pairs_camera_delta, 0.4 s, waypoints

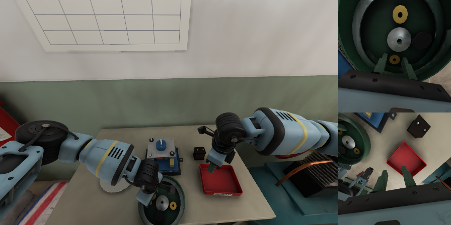R 177 211 454, 0 80 60, 62 -48 62, 39. L -73 370 501, 0 80 60, -46 53 -71, 40. Base. Camera 624, 0 -80 -60

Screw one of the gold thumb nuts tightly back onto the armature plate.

R: position x=+0 y=+0 z=+0 | L: position x=-1 y=+4 z=+3 rotation rx=+0.1 ry=+0.0 rz=-0.1 grip=-40 | base forward=+0 left=+0 turn_left=+0.0
